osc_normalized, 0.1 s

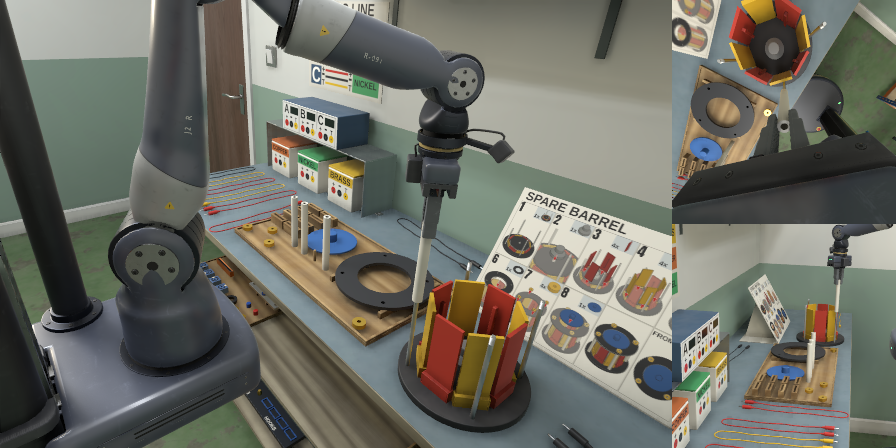R 418 -183 307, 0 0 -100, -70 -71 0, 16. Base. Camera -73 -557 605, 56 70 -45, 79 -61 4

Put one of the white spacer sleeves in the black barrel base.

[-0.001, 0.000, -0.111, 0.000, 0.000, 0.000, 0.99, 0.000, 0.000, 0.000]
